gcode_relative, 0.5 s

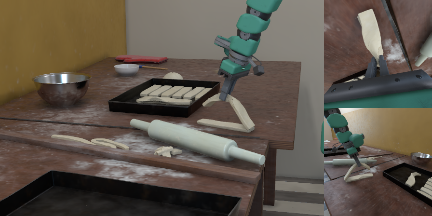R 416 279 103, 34 14 -93, -37 93 1, 10. Camera -888 1278 474, 83 -49 -24, -51 -86 -1

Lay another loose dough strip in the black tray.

G91 G1 X-8.1 Y-9.8 Z92.4 A0.1 B-1.1 C2.8 S9.1
